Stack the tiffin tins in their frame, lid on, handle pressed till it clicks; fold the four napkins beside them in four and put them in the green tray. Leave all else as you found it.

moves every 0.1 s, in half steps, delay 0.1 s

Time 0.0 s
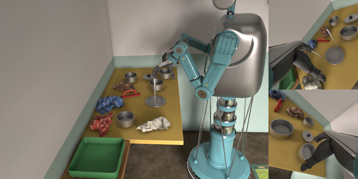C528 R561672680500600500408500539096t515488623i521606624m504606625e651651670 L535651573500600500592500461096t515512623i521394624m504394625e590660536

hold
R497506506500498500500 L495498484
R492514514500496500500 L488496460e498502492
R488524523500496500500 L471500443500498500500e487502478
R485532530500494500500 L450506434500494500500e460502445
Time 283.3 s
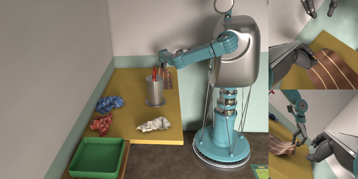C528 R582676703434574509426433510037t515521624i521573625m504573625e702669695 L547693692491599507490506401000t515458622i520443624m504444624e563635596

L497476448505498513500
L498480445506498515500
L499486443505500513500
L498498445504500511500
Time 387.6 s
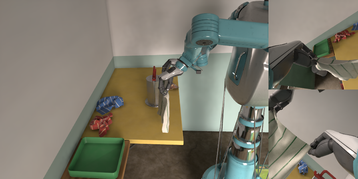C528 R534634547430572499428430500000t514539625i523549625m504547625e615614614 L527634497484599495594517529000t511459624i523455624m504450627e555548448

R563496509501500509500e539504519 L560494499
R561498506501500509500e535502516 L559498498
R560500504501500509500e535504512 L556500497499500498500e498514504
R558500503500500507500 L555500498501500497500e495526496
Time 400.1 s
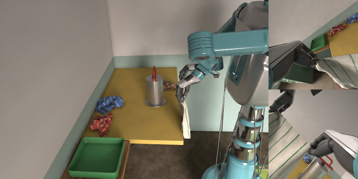C528 R557647550434575496425434496000t514539625i523549625m504547625e631615622 L546647497485599495594516529000t511459624i523455624m504450627e554563451

R449512507 L458512504e500520481
R452514505500504500500 L461514505e500510493
R454516504 L461518505
R455520506500504500500 L462522506
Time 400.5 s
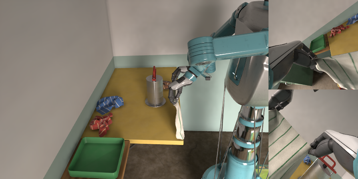C528 R546650551433574498426433498000t514539625i523549625m504547625e626615619 L537650498485599495594516529000t511459624i523455624m504450627e554567448

R457524507500504500500 L464524505
R459528506 L464528505
R461532505 L464532505
R464538505501500497500 L465536504e504534502
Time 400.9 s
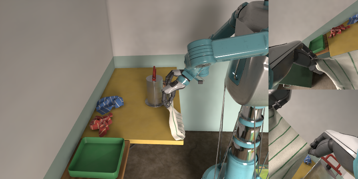C528 R537655553433574500426433500000t514539625i523549625m504547625e622617616 L529655499485599495594516529000t511459624i523455624m504450627e554570449

R465540504500500496500 L467540503e506546499
R465542504500500496500 L469544502e506542503
R468544505 L470544504e506534510
R471544506499500498500 L470544504
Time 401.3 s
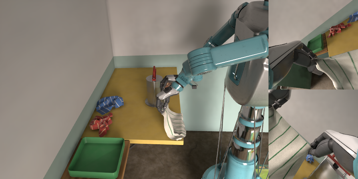C528 R529664554435576500424435500000t514539625i523549625m504547625e619619611 L522664500485599495594515529000t511459624i523455624m504450627e555578450

R472544503e483506475 L473546505
R472546503e481506472 L473546505
R473546505 L472546503
R474546504 L473546502
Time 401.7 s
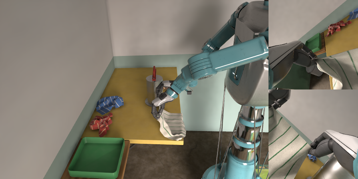C528 R523674554436576499424436500000t514539625i523549625m504547625e615621606 L515674501485599495594515529000t511459624i523455624m504450627e557585454

R474544504 L474544504
R480538502 L479538503
R487526501 L485526502
R494514501 L494514501
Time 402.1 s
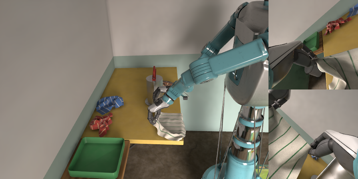C528 R518683555436576499424436500000t514539625i523549625m504547625e613623599 L510683502485599495594515529000t511459624i523455624m504450627e560592459

R498504501
hold
hold
hold
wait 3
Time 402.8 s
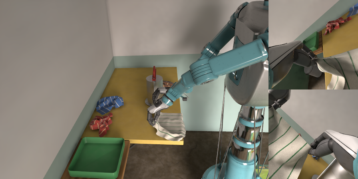C528 R518684555436576500424436500000t514539625i523549625m504547625e612624597 L510684502485599495594516529000t511459624i523455624m504450627e561593460

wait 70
R506488499 L506486499501506497500
R512472497 L512472497501512495500
R521460497 L519460493502516492500
R526454494501500502500 L524454493503518489500e486466441
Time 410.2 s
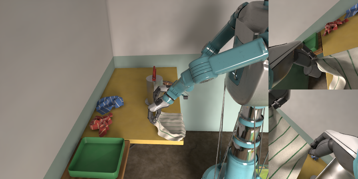C528 R519680555436576500424436500000t514539625i523549625m504547625e613623600 L512680502487599497596513524000t511459624i523455624m504450627e559590457

R529450494e511486535 L526450494502520487500e488466437
R529450494 L528450493502520487500
R532452495 L530450496502520487500
R535452496499500503500 L530452496501520486500
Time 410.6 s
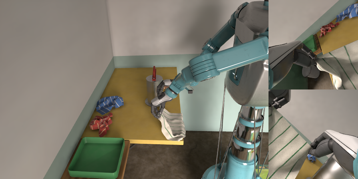C528 R526669554435576500424435500000t514539625i523549625m504547625e616621607 L518670500496600500599504509000t511459624i523455624m504449627e556582445

R535454496 L531452493501520486500
R534454494 L533454492499520487500
R535454493501500502500 L534454494499518487500
R538456494e511488519 L535456496499518487500
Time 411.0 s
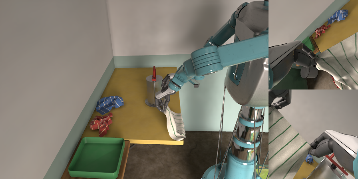C528 R533659552434575500425434500000t514539625i523549625m504547625e620619612 L525659499505600500600495495000t510459624i523455624m504449627e555572437

R540460493499500503500e511490519 L538460494499516487500
R543464493 L542464492498514489500
R546472491 L542470492498512492500
R546474491 L542474492499510494500
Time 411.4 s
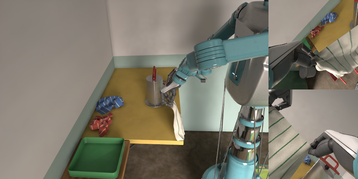C528 R542651551433574500426433500000t514539625i523549625m504547625e623617616 L534651498513599498598487483000t510459624i523455624m503449627e556564431

R544480492 L543480493500508496500
R545482494 L543484493500506496500
R547486493e517500506 L543486493498506497500
R546488491e516500504 L543488493
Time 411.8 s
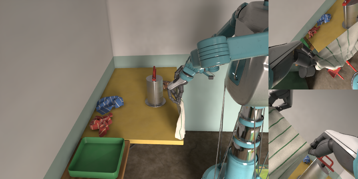C528 R552646549433574500426433500000t514539625i523549625m504547625e628617618 L543647496516599496596484478000t510459624i523455624m503449627e557561427

R538492494e515502503 L535492496499502498500
R527496495 L526496496
R515500498 L512498497
hold
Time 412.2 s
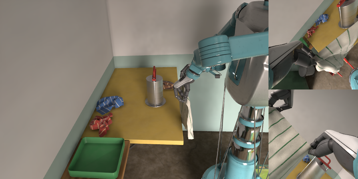C528 R560645548433574500426433500000t514539625i523549625m504547625e631618619 L550645495516599496596483477000t510459624i523455624m503449627e558560426

L500500500
hold
hold
hold
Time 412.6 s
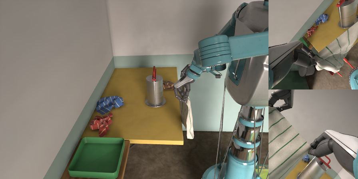C528 R560645548433574500426433500000t514539625i523549625m504547625e632618619 L550645495516599496596483477000t510459624i523455624m503449627e558560426

hold
hold
hold
hold
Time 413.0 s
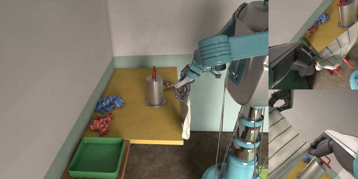C528 R560645548433574500426433500000t514539625i523549625m504547625e632618619 L550645495516599496596483477000t510459624i523455624m503449627e558560426

hold
hold
hold
hold
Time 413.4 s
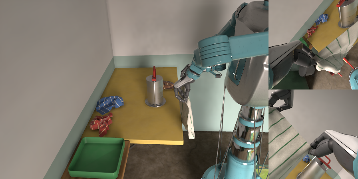C528 R560645548433574500426433500000t514539625i523549625m504547625e632618619 L550645495516599496596483477000t510459624i523455624m503449627e558560426

hold
hold
hold
hold
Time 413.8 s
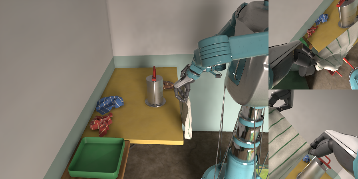C528 R560645548433574500426433500000t514539625i523549625m504547625e632618619 L550645495516599496596483477000t510459624i523455624m503449627e558560426

hold
hold
hold
hold
